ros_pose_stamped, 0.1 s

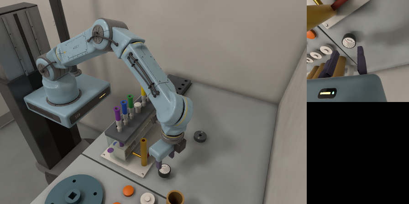R 697 -129 905, 0 1 -100, 27 96 0, 48. Camera 857 -538 1464, -38 69 -62, 88 48 0
pose: {position: {x: 0.6973, y: -0.1288, z: 0.9050}, orientation: {x: -0.138, y: -0.990, z: -0.003, w: 0.003}}
gripper: {position: 0.0480}

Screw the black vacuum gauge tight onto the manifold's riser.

pose: {position: {x: 0.7000, y: -0.1317, z: 0.8840}, orientation: {x: -0.172, y: -0.985, z: 0.001, w: 0.000}}
gripper: {position: 0.0510}
